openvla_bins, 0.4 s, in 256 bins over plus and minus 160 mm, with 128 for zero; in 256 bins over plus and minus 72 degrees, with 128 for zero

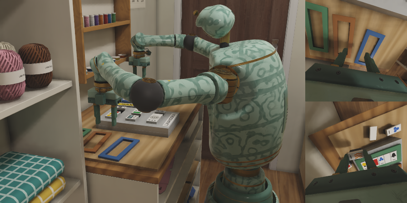R -74 -134 1798, 1 95 30, 91 12 -39, 43. L -170 73 1153, 1 95 31, 95 9 -29, 53. Base. Camera 532, 0 -95 -31

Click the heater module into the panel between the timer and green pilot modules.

128 142 68 128 79 112 76 128 128 128 128 128 128 122 128 128 128
